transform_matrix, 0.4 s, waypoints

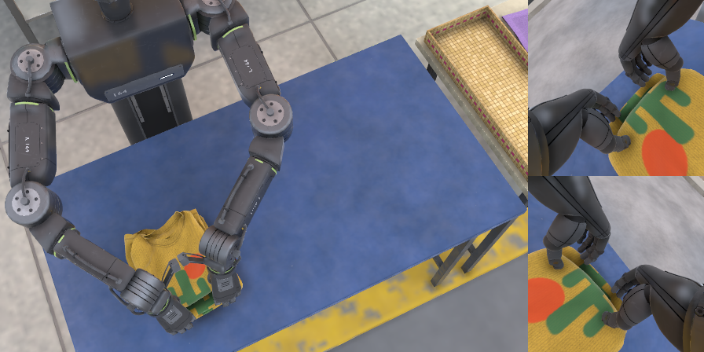R 612 -115 875, -43 1 -90, 85 33 -40, 33, tips 12 17 104, 18 63 105, 4 62 105, -11 63 102, -23 65 91. L 597 -24 876, -41 -11 -90, -91 10 40, 33, tips 13 -17 104, 18 -62 105, 4 -62 105, -11 -63 102, -23 -64 92. Base. Camera 1029 -21 2268, -42 14 -90, 39 92 -4
right matrix: -0.294 0.854 -0.429 0.612 0.944 0.329 0.006 -0.115 0.146 -0.403 -0.903 0.875; gripper: 0.033; thumb: 0.012 0.017 0.104; index: 0.018 0.063 0.105; middle: 0.004 0.062 0.105; ring: -0.011 0.063 0.102; little: -0.023 0.065 0.091
left matrix: -0.042 -0.909 -0.414 0.597 -0.989 0.096 -0.110 -0.024 0.140 0.405 -0.904 0.876; gripper: 0.033; thumb: 0.013 -0.017 0.104; index: 0.018 -0.062 0.105; middle: 0.004 -0.062 0.105; ring: -0.011 -0.063 0.102; little: -0.023 -0.064 0.092
base: 0.000 0.000 0.000

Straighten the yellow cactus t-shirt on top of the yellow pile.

right matrix: -0.293 0.854 -0.430 0.613 0.945 0.328 0.007 -0.115 0.147 -0.404 -0.903 0.860; thumb: 0.012 0.016 0.104; index: 0.017 0.063 0.105; little: -0.023 0.064 0.091
left matrix: -0.042 -0.911 -0.409 0.598 -0.989 0.094 -0.110 -0.024 0.138 0.400 -0.906 0.861; gripper: 0.034; thumb: 0.013 -0.016 0.104; index: 0.018 -0.063 0.105
